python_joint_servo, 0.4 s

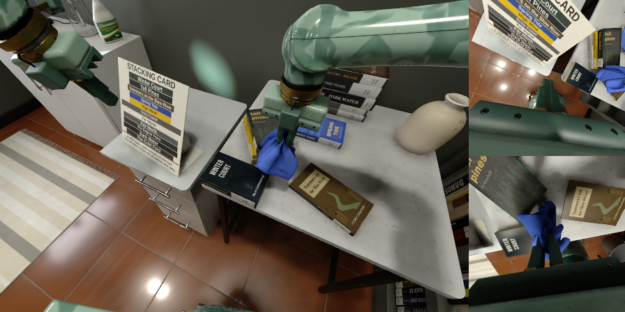R joints 123 19 -108 96 134 -92 117, 512 -57 912, 1 0 -100, -29 -96 0, 9. L joints 110 74 -74 119 131 -106 79, 488 309 1005, 29 -20 -93, -6 -98 19, 0. Torso joints 209. Base. Head 9 52. Camera 199 11 1235, 61 9 -78, 15 -99 0
right.servo_j([2.149, 0.332, -1.883, 1.680, 2.337, -1.608, 2.044])
right.gripper.move(0.009)
left.servo_j([1.918, 1.283, -1.293, 2.075, 2.288, -1.847, 1.374])
left.gripper.move(0.000)
torso.move(0.209)
base.move(0.000, 0.000, 0.000)
head.move(0.150, 0.900)

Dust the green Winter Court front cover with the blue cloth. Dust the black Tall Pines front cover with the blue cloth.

right.servo_j([2.147, 0.329, -1.882, 1.674, 2.339, -1.610, 2.043])
right.gripper.move(0.005)
left.servo_j([1.916, 1.283, -1.294, 2.072, 2.285, -1.844, 1.370])
base.move(0.005, 0.001, 0.000)
